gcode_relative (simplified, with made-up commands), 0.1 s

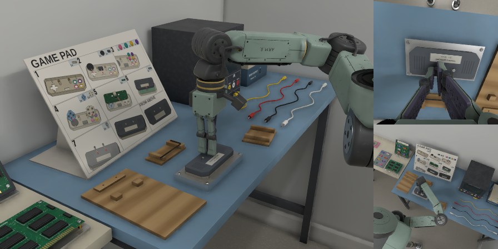R 592 -22 52, 0 0 -100, -13 99 0, 5. Base. Camera 152 703 487, 52 -75 -41, -82 -57 0

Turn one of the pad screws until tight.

G91 G1 X0.6 Y-0.6 Z-0.1 A0.0 B0.0 C-1.8 S0.0
